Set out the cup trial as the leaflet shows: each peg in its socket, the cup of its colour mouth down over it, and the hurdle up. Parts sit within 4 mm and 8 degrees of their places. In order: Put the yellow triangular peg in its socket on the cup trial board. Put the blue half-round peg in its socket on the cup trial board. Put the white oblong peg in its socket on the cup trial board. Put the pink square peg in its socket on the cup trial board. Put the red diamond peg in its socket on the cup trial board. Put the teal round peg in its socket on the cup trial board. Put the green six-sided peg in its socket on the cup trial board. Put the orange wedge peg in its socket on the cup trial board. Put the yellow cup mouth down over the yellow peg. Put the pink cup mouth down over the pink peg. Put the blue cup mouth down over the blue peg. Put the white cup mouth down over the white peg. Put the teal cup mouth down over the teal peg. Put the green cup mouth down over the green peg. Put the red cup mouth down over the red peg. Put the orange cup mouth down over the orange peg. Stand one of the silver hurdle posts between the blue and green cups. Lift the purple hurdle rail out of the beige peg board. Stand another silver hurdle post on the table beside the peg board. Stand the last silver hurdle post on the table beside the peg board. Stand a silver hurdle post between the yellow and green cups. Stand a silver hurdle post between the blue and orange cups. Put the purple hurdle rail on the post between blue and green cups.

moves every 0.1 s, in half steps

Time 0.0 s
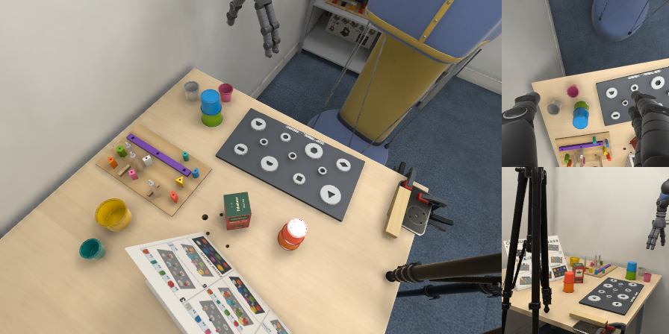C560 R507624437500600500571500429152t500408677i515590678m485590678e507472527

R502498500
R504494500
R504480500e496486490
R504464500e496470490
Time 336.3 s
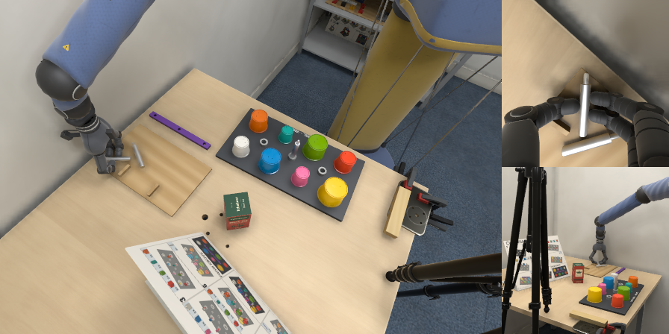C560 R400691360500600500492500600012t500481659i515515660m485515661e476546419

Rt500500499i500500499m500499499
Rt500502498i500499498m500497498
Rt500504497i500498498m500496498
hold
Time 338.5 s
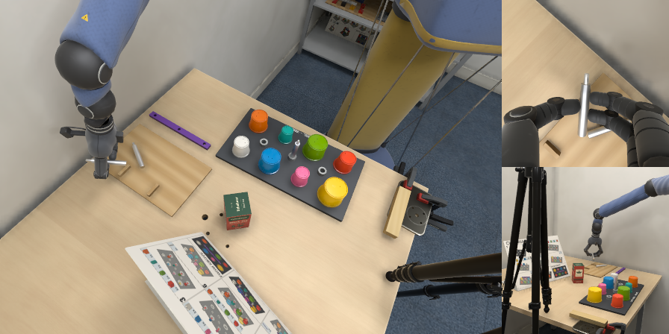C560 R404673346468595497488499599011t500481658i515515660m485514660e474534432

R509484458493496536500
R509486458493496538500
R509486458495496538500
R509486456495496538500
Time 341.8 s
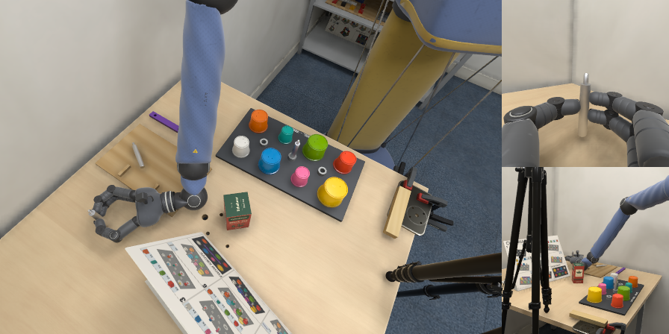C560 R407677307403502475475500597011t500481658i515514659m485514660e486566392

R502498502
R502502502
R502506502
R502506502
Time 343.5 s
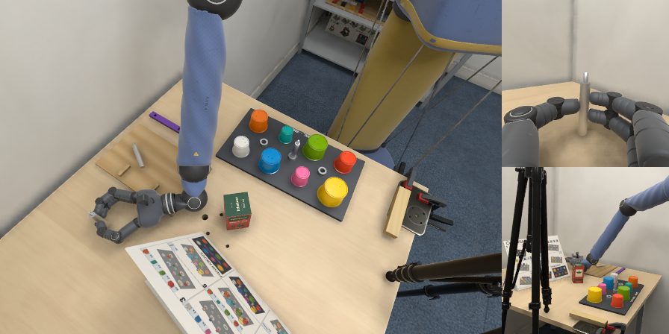C560 R406680307403502475475500597012t500480660i515515660m485515660e487568391

Rt500496500i500504500m500504500
Rt500494500i500507500m500507500
Rt500495499i500508500m500508500
Rt500497499i500506500
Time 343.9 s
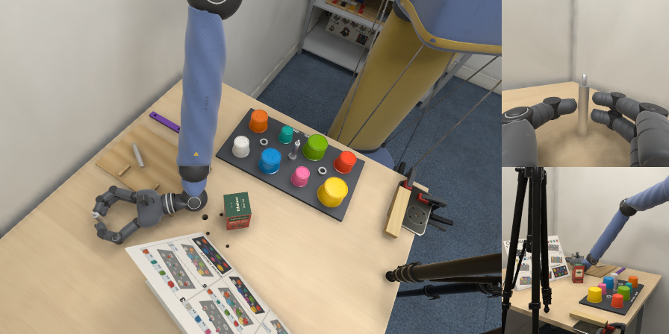C560 R406680307403502475475500597024t500475659i515521660m485521660e487568391

Rt500500499
hold
hold
hold
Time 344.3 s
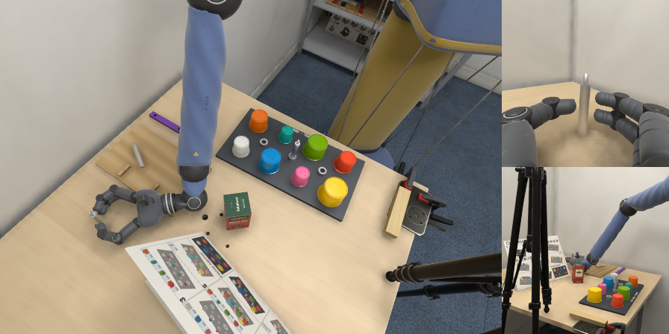C560 R406680307403502475475500597028t500474658i515524660m485525660e487568391

hold
hold
hold
hold
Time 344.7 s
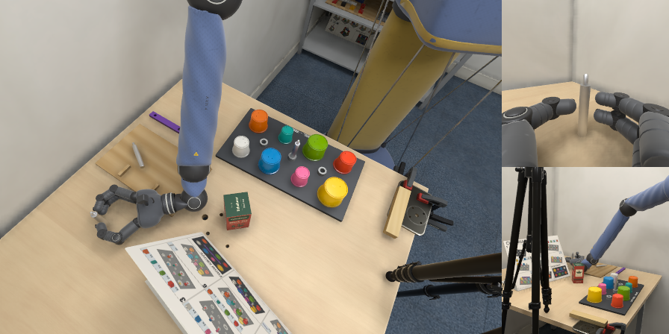C560 R406680307403502475475500597028t500474658i515524660m485525660e487568391

hold
hold
R506486502500500498500t500499500i500501500
R512476504502500492500
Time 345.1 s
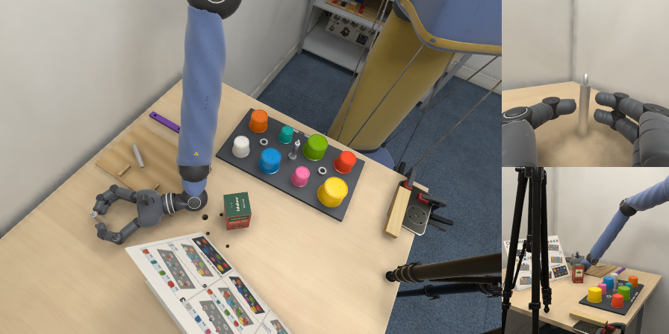C560 R407679307403503475475500597028t500474658i515524660m485525660e486567392

R520458510504500484500
R530444511508500476500
R530440513507502472500
R528444515505502472500
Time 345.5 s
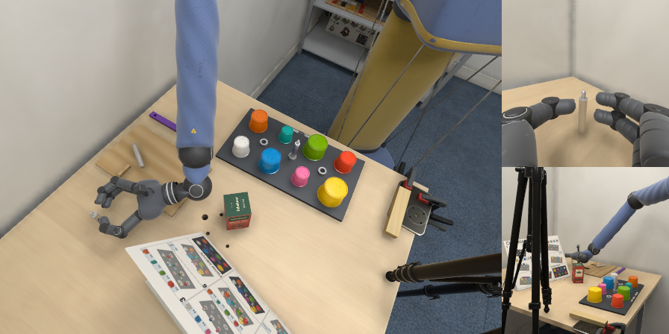C560 R412669309405520477476500597029t500474658i515525660m485525660e479555407

R520460518506502476500
R512474520506504478500
R508482524506506478500
R509486530506508476500
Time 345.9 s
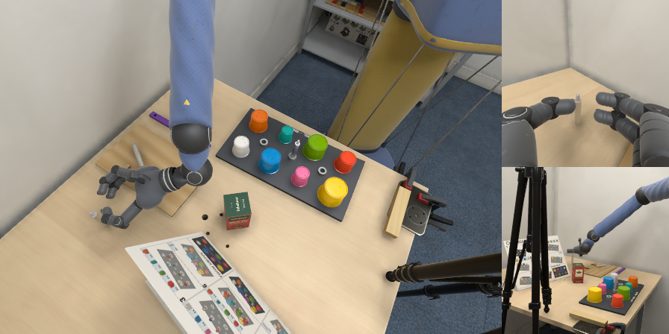C560 R416663313409536479478500598029t500474658i515525660m485525660e476548418

R507488540505510470500
R505490550507512464500
R501494562507518458500
R501498570507522452500
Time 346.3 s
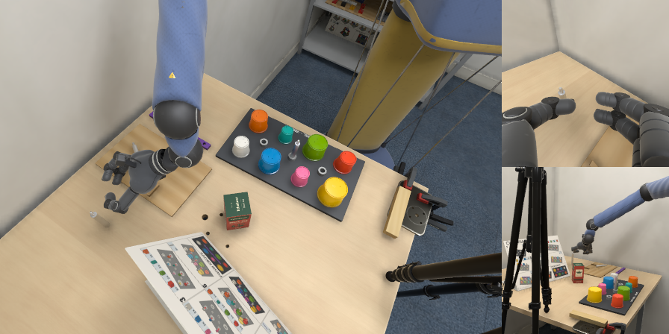C560 R417663323420559488486501599029t500474658i515525660m485525660e475541425

R499498572505526452500
R501500570503530454500
R501502566501536456500
R501502562497540458500
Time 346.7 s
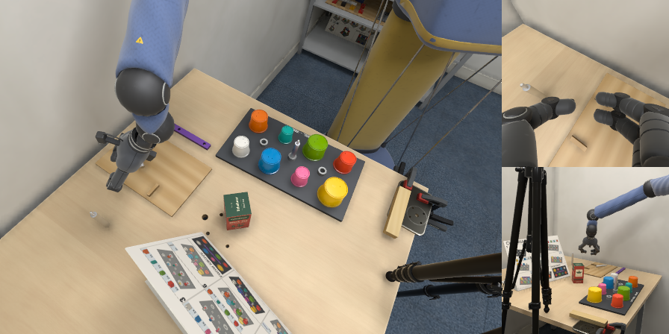C560 R417664339443582503508502600029t500474658i515525660m485525660e474535429

R499504560495544462500
R499504556493548464500
R499506552489550468500
R499506550487552472500
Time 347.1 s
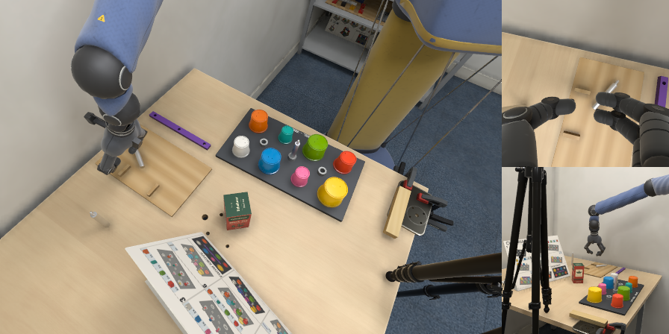C560 R417666351469594512542502591029t500474658i515525660m485525660e474533432

R501508550487552474500
R501508550486552476500
R499512548484552480500
R499518548482550482500
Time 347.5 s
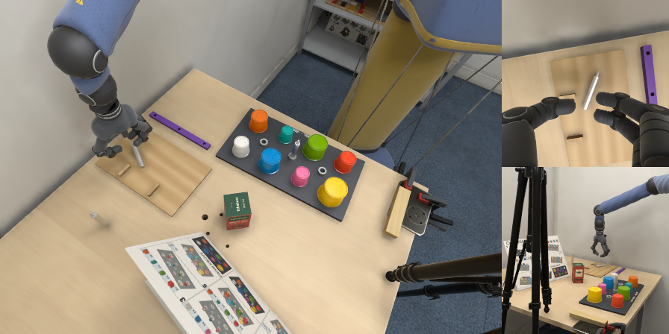C560 R417669361491599509574501567029t500474658i515525660m485525660e474530436

R501528540482542486500
R501532532486532490500
R502528518492518494500
R502516508496506498500
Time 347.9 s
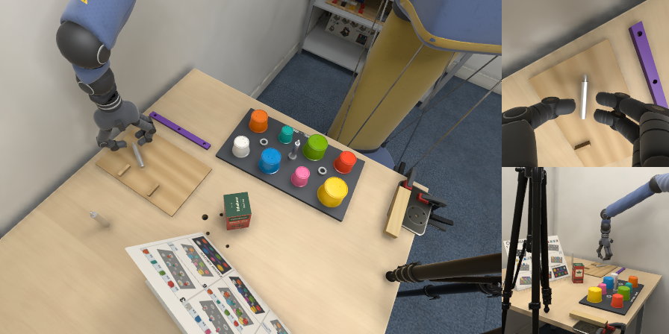C560 R417676367500600500588500547029t500474658i515525660m485525660e474528439

R502508504
hold
hold
hold
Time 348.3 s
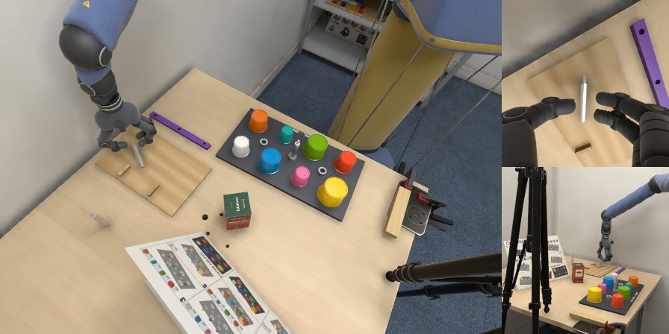C560 R417678368500600500589500546029t500474658i515525660m485525660e474528439

hold
hold
hold
R502498500
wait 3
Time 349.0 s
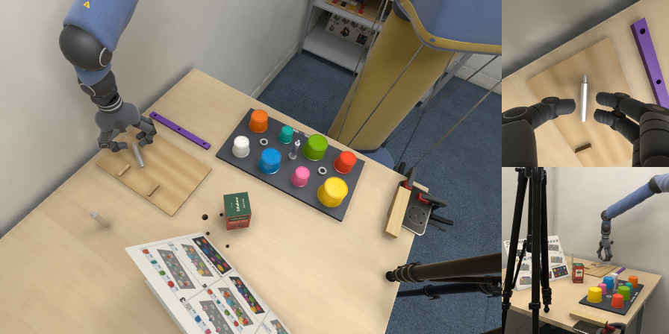C560 R417678367500600500589500546029t500474658i515525660m485525660e474528439

R502508500500498502500
R500522496
R500532496500498500500
R500534498
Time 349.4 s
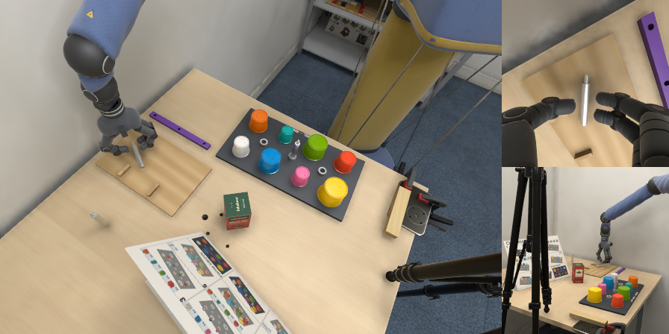C560 R417683366500600500588500547029t500474658i515525660m485525660e474531436

R502528500
R504520502
R502508504
hold
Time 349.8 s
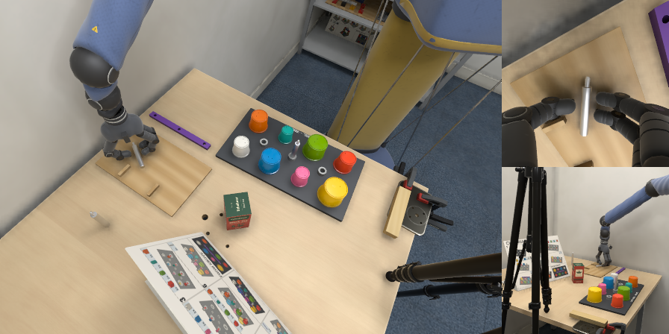C560 R417689366500600500588500547029t500474658i515525660m485525660e474534434

hold
hold
hold
R502500500
R502506500
